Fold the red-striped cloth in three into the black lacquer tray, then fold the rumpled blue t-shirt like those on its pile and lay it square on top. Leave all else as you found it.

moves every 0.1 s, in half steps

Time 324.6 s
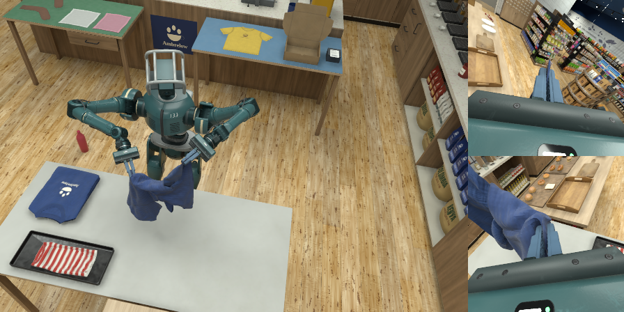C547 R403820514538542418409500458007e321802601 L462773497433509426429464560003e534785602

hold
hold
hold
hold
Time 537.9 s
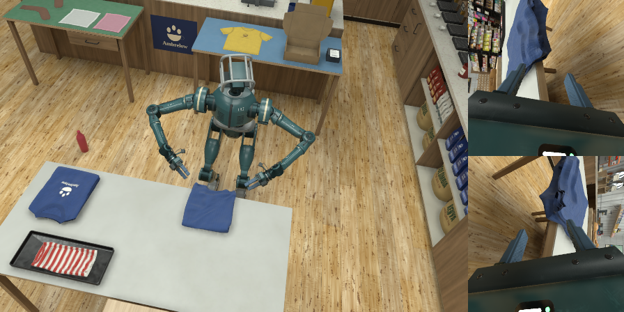C547 R454942611568543441529410468071e390903713 L545942595415543469536589527070e641900666

R496508496490496499500 L500508494484508503500
R496506496492498499500 L500506496486506503500
R498506496494498500500 L500506496488506501500
R498504498496498500500 L500504496492504499500
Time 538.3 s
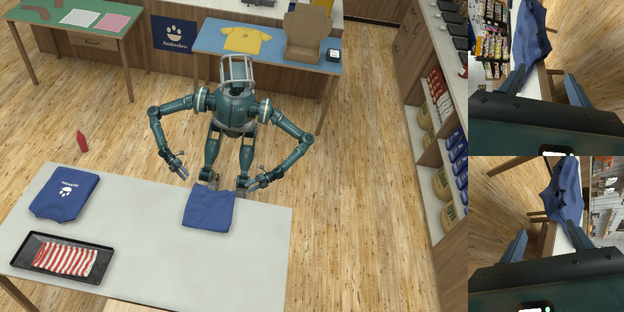C547 R453943610570539440529408474071e391906713 L545943594413538469535592515070e640904666

R500504500498498498500 L498502498496502500500
L498502500
R500500500
hold
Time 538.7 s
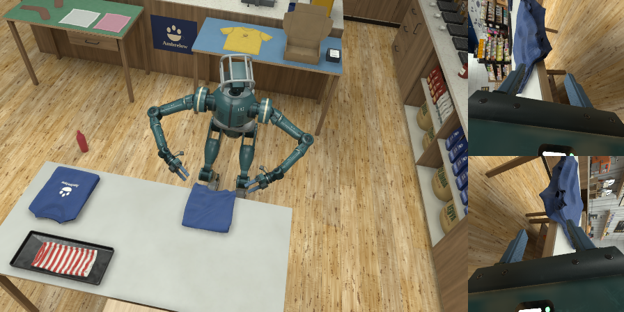C547 R453943610571538440528407475071e392907713 L545944593413538469535593513070e640905666

hold
R502500498500500500507 L498500500500500500507
R504502496500500500515 L494502498500500500515
R509502493 L490506497
R513502491500500500512 L486508497500500500513
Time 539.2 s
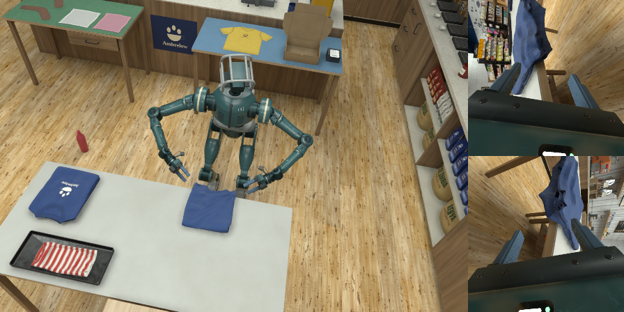C547 R454944609571538440528407475090e392907712 L543944593413538469535593513090e639906665

R515502489 L482508495
R515502487498500500508e503498482 L481508492500500500507
R515502487e503498482 L481506492
R517500487e503500484 L482504495
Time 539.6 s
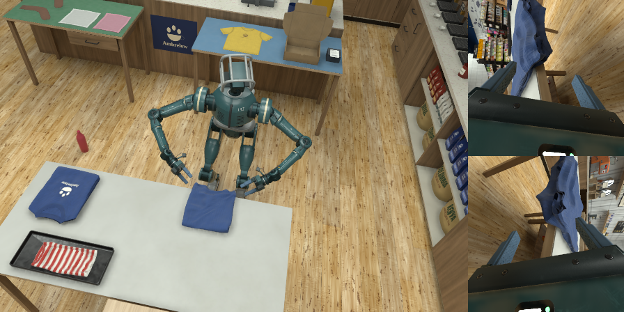C547 R457944607571537440528407476100e393907709 L539946591413538469535593513100e637907663

R519500487e505504482 L480502494
R517500485e505502482 L479500492
R517500483e508504481 L477500492
R521500484e508504479 L475500492
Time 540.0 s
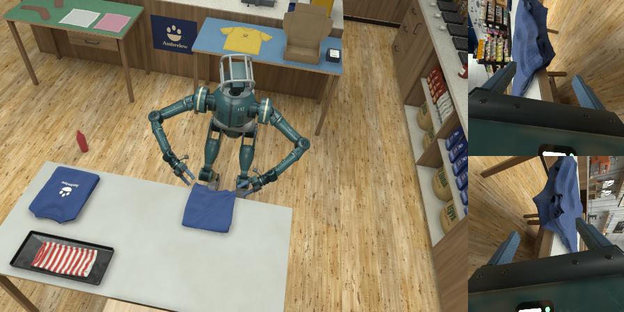C547 R462944603571537440528407476100e394908705 L534946590413538469535593513100e634908660

R523500482e508502477 L475500490
R524500480e510504477 L473500492
R523500482e510504477 L471500492
R523500482e510502477 L471500492
